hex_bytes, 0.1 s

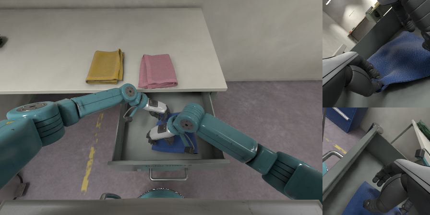R 3 596 213, 10 99 -1, -99 10 13, 46, tips 15 16 124, 21 77 125, 4 77 125. L 1 628 345, 17 98 1, -98 17 -4, 0, tips 12 -44 122, 21 -54 125, 4 -57 125. Base. Head 0 57. Camera 1323, 0 84 54, 100 0 0

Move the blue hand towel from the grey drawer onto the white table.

7F285486C80B7F781C8B6800800800800800800800800800800800800800800800FFF800800800800800800800800800800800800800800
